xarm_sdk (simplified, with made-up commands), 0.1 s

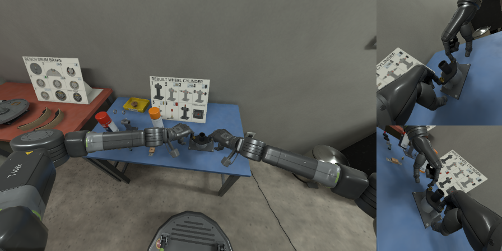R 508 -64 59, 21 20 -96, 71 65 29, 20, tips 15 21 125, 16 69 125, 6 43 74, -10 41 66, -22 39 59. L 522 64 60, 21 -20 -96, -70 66 -29, 20, tips 15 -21 124, 16 -68 125, 6 -44 74, -9 -40 66, -21 -39 60. Base. Head 7 40. Camera 160 10 612, 63 9 -77, 12 -99 -2
right.set_servo_cartesian([508.3, -63.9, 59.2, 163.0, -0.1, 132.5])
right.set_gripper_position(176)
right.move_thumb(15.3, 21.1, 124.5)
right.move_index(15.6, 68.5, 125.3)
right.move_middle(6.5, 43.3, 74.3)
right.move_ring(-9.8, 40.6, 65.9)
right.move_little(-21.6, 39.4, 59.4)
left.set_servo_cartesian([521.6, 64.3, 60.3, -163.1, 0.2, -133.3])
left.set_gripper_position(174)
left.move_thumb(15.1, -21.2, 124.2)
left.move_index(15.6, -67.8, 124.6)
left.move_middle(6.4, -43.8, 74.3)
left.move_ring(-9.5, -40.1, 65.7)
left.move_little(-21.1, -38.6, 59.9)
base.move(0.0, 0.0, 0.0)
head.move(6.8, 40.5)

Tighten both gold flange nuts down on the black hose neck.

right.set_servo_cartesian([515.9, -60.1, 59.1, 163.0, 0.0, 132.5])
right.set_gripper_position(198)
right.move_thumb(15.5, 20.3, 124.5)
right.move_index(14.6, 73.8, 125.2)
right.move_middle(6.4, 43.1, 74.1)
right.move_ring(-9.8, 40.6, 65.7)
right.move_little(-21.5, 39.5, 59.3)
left.set_servo_cartesian([525.7, 57.0, 60.1, -163.1, 0.1, -133.4])
left.set_gripper_position(201)
left.move_thumb(15.0, -21.0, 124.2)
left.move_index(14.6, -74.3, 125.6)
left.move_middle(6.4, -44.0, 73.5)
left.move_ring(-9.5, -40.1, 65.0)
left.move_little(-21.0, -38.6, 60.0)
base.move(0.0, 0.1, 0.0)
head.move(6.6, 40.5)
